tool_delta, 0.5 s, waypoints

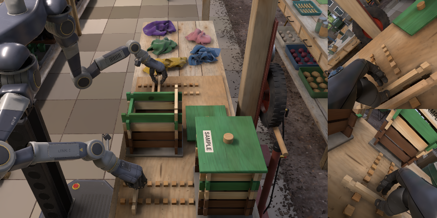R -141 952 726, 4 100 0, 100 -5 -2, 15, tips 15 32 125, 24 62 126, 6 62 125, -10 40 66, -22 39 60. L -60 949 1404, 4 100 0, -100 4 2, 15, tips 15 -32 124, 23 -62 125, 7 -62 125, -10 -40 66, -21 -39 60. Base. Camera 1025, -2 63 78, 100 3 0

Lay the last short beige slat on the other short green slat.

R499500518499500501499t500501500i500500500m500500500l500500500 L500500500500500500499t500501500i500500500m500500500r500500500l499500500 B500500500
